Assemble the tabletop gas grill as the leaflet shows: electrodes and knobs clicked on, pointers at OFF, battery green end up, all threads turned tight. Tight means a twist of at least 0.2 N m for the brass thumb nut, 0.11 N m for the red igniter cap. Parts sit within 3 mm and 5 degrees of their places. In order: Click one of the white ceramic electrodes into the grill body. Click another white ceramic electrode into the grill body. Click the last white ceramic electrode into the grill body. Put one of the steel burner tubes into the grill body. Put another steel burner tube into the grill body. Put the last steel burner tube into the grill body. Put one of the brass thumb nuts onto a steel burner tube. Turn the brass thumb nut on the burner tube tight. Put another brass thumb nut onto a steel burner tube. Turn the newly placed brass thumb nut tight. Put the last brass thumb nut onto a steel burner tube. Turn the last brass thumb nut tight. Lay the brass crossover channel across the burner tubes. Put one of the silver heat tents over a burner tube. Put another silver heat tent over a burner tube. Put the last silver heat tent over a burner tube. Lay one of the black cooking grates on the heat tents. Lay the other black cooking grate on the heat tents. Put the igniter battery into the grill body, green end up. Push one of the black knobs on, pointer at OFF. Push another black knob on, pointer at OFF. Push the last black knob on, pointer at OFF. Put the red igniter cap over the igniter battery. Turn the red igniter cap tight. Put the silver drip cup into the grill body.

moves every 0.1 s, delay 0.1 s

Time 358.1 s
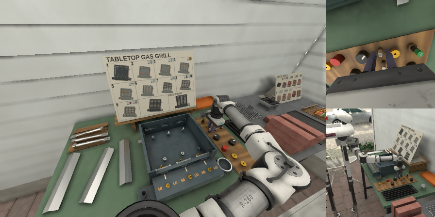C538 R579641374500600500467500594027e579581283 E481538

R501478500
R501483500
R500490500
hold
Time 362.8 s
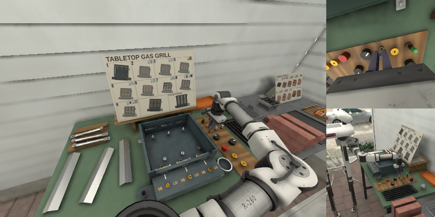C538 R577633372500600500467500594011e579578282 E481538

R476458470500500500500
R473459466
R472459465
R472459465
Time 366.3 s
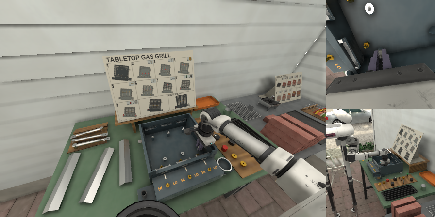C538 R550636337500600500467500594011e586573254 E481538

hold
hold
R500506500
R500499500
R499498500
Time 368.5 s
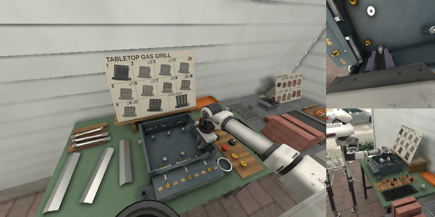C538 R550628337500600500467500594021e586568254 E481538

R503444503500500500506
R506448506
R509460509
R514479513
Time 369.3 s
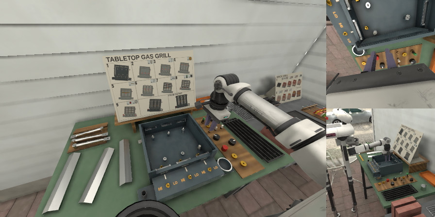C538 R559604346500600500467500594027e583558259 E481538

R539533538
R540534539
R540534538
R539533536
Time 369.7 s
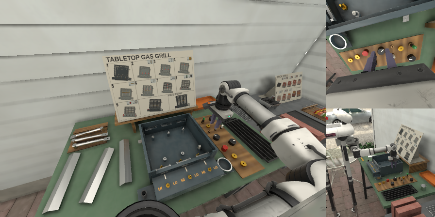C538 R574617361499600499467500594027e582566271 E481538

R535530533
R528523527
R519516519
R510508509
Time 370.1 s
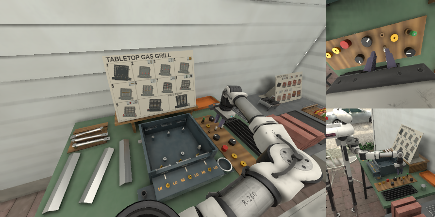C538 R588629375499600500467500594027e578573285 E481538

R503503503500500499500
hold
hold
hold
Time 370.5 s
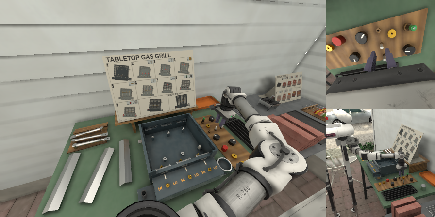C538 R590631377500600500467500594027e576574288 E481538

R499507502
R498514503
R498521502
R499523501
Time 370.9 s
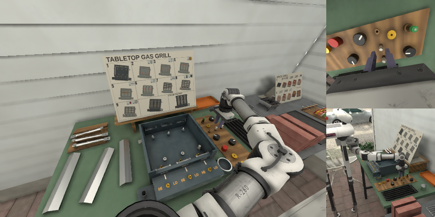C538 R590635378500600500467500594027e576576289 E481538

R499521500501500500500
R500517501
R500510500
R500504500
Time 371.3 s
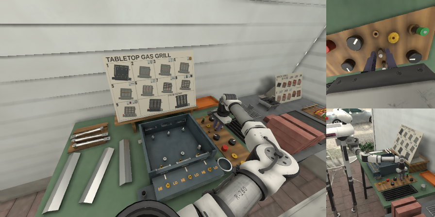C538 R590643378500600500467500594027e576580288 E481538

hold
R500500500500500500474
R500500500
hold
hold
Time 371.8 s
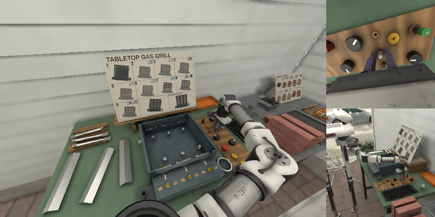C538 R590643378500600500467500594020e576580288 E481538

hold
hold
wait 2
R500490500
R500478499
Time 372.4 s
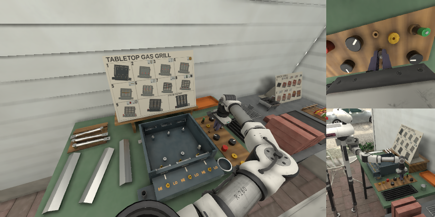C538 R590643378500600500467500594011e576580288 E481538

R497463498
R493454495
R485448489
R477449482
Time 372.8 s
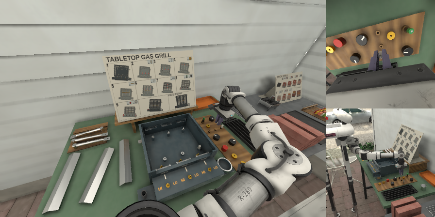C538 R588627376500600501467499594011e577573287 E481538

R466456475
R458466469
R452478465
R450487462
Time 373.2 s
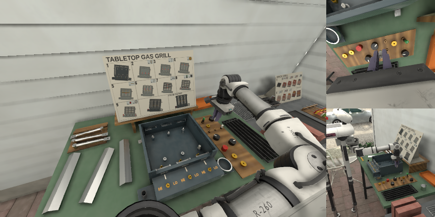C538 R573610365501600501467499594011e579563277 E481538

R449495461
R448500461
R448506461
R448510461
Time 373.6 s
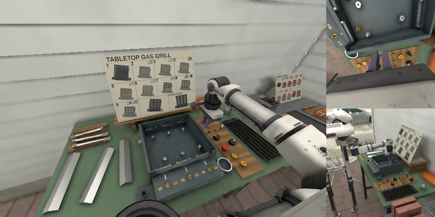C538 R552608349501600501467500594011e582559265 E481538

R450517463
R453524465
R461534471499500502500
R471539479
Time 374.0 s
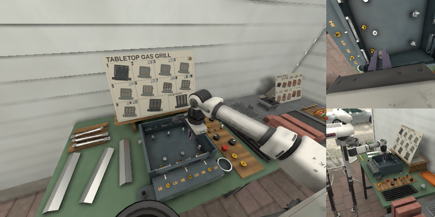C538 R533616333501600500467500594011e583559259 E481538

R483536488
R492528494
R497515498
R499505500
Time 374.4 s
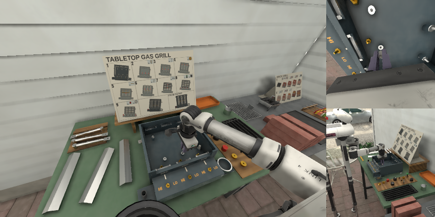C538 R527630328500600499467500594011e584565259 E481538

hold
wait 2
R499505500
R499509500501500500500
R499511500
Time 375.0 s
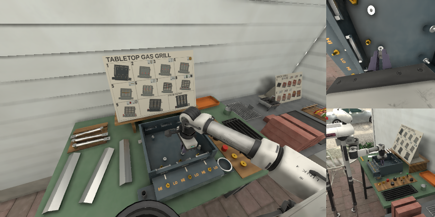C538 R527631329500600500467500594011e585566259 E481538

R500509500
R500506500
hold
hold
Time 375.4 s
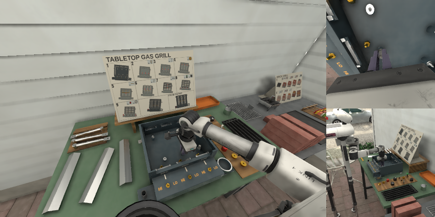C538 R526634329500600500467500594011e585568259 E481538

hold
R500504500
R500509500
R500513500
R500513500
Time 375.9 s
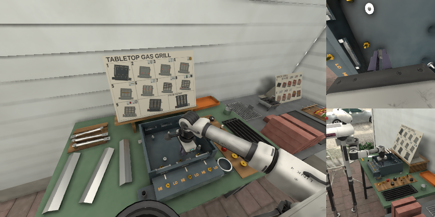C538 R526636329500600500467499594011e585569260 E481538

R499513500
hold
hold
R500506500
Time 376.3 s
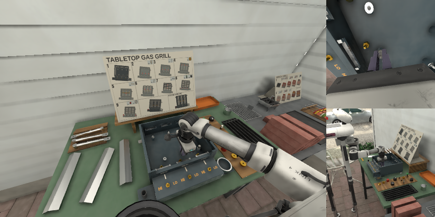C538 R526637329500600501467499594011e585569261 E481538

R500500500
R499498500
hold
hold
R499499500500500500510
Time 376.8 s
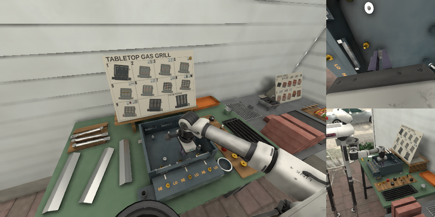C538 R526636329500600500467500594011e585568260 E481538

R500500500
hold
R500500500500500501500
hold
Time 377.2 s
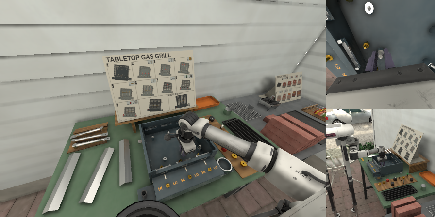C538 R527636329500600500467500594021e585568260 E481538

hold
hold
hold
R500491500
R500481500
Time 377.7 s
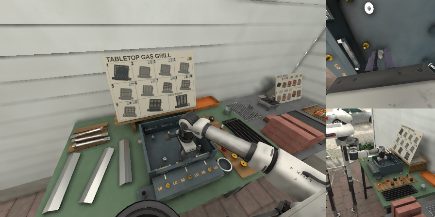C538 R526636329500600500467500594021e585569260 E481538

R501473501
R503468502
R509462506
R518460512500500500506
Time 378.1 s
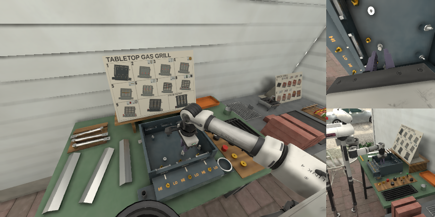C538 R527624329500600500467500594021e584564259 E481538

R530466521
R540476527
R546488532
R550498534
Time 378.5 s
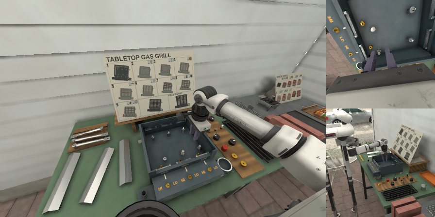C538 R541611339499600500467499594027e583559258 E481538

R550505534500500499500
R550510534
R550513534500500499500
R550514534
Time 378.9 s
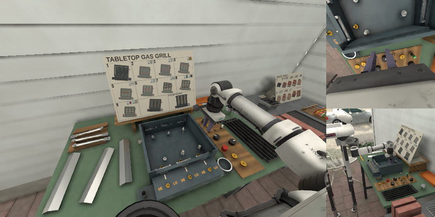C538 R561613353499600500467500594027e583562265 E481538

R550514534500500499500
R550515534
R549517534
R548518534
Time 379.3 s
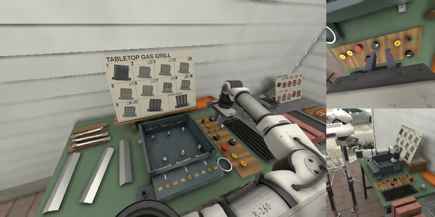C538 R582619368499600499467500594027e580567276 E481538

R544521531
R538522527
R527522519
R516519511
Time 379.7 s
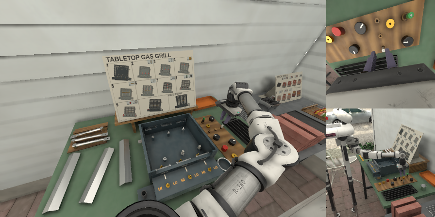C538 R599627380499600500467500594027e574572292 E481538

R507512505
R502505502500500499500
hold
hold
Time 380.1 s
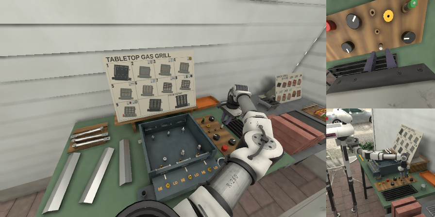C538 R601631382499600500467500594027e571575297 E481538

hold
R500507500
R500514500
R500521500
R500523501
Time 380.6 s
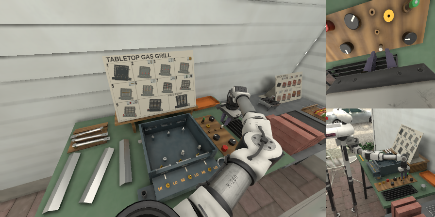C538 R601634382500600500467500594027e571577297 E481538

R500521500
R500516500
R500510500
hold
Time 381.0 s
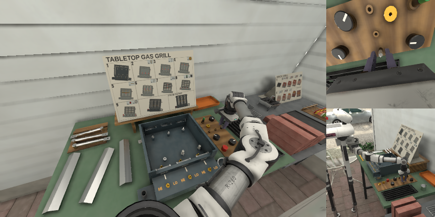C538 R601642382500600500467500594027e571581297 E481538

hold
R500499500500500500474
hold
R500500500
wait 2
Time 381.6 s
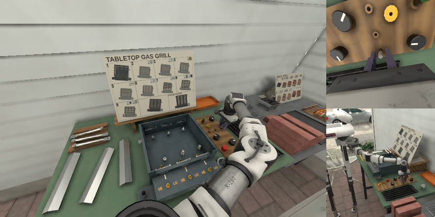C538 R601643382500600500467500594026e571581297 E481538

hold
hold
hold
R500491500
R500479500
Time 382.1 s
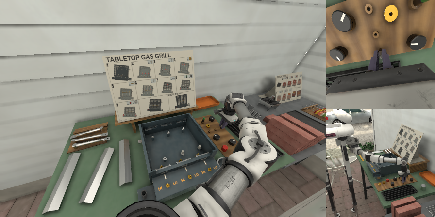C538 R601643382500600500467500594011e571581297 E481538

R498465498
R494456496
R485449491
R476448486500500500500
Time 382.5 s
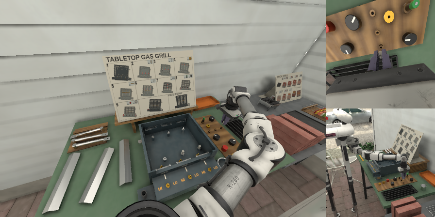C538 R600630381500600500467500594011e572575295 E481538

R466455480
R458465475
R451477471
R448485469
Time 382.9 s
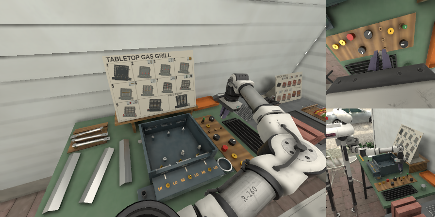C538 R587611373501600500467500594011e577564284 E481538

R446493468
R445498467
R445501467
R445501468
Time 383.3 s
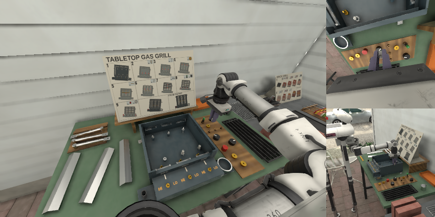C538 R566607360501600500467500594011e581560271 E481538

R446501468
R445501468
R445502468
R445503468
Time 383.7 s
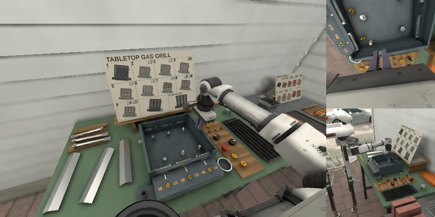C538 R544608346501600500467500594011e582557264 E481538

R446506468500500502500
R446510468
R447517469
R450524471
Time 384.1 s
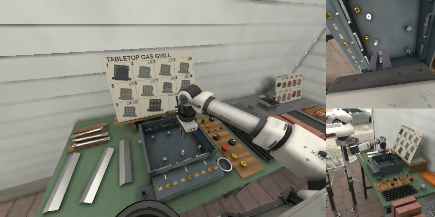C538 R521610332500600500467500594011e581555264 E481538

R460533477
R470538483
R483534490
R492526495
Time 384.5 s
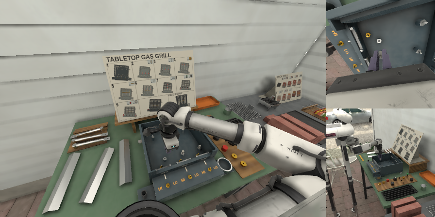C538 R505623322500600500467500595011e580556271 E481538

R498514499
hold
hold
hold
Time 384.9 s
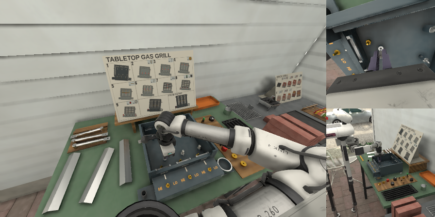C538 R503630320500600500467500595011e580559274 E481538

R500500500
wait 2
R500505500
R500510500
R500511500
R500509500
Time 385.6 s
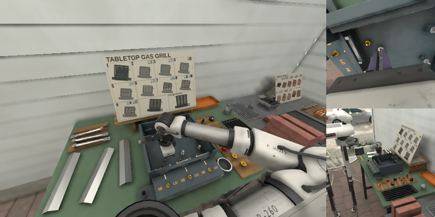C538 R503632321500600500467500595011e580560274 E481538

R500506500
hold
hold
hold
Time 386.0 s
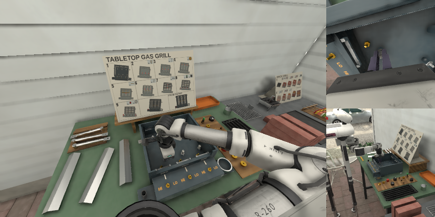C538 R503634321500600500467500595011e580561275 E481538

R500504500
R500509500
R499512500
R499513499
R500513499
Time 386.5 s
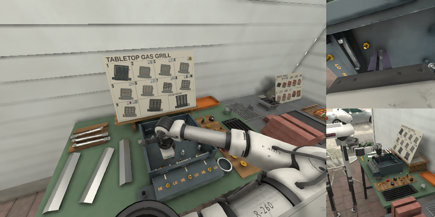C538 R503636321500600500467500595011e580562276 E481538

R500514499
hold
hold
R500506500
R500500500
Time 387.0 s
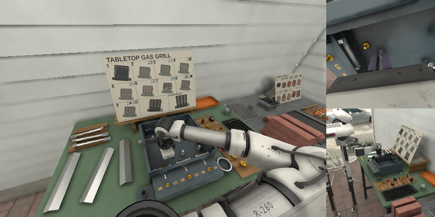C538 R503636321500600501467499595011e580562276 E481538

R500498499
hold
hold
R500499500499500500510
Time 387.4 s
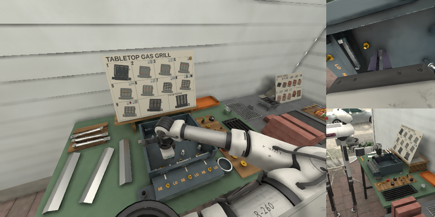C538 R503636320500600500467500595011e580562275 E481538

R500500500
R500500500500500501500
hold
hold
